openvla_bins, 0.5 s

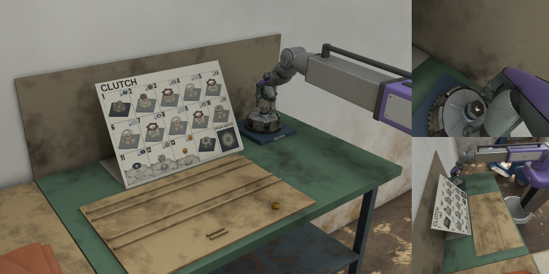R 201 -104 1501, -2 90 44, -47 -39 79, 35, tips 15 10 122, 15 85 123, 6 36 86, -9 31 76, -18 32 67. Base. Camera 656, 1 -90 -44

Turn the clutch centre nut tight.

136 137 114 128 129 126 97 128 128 128 128 128 128 128 128 128 128 128 128 128 129 132 128 128 128
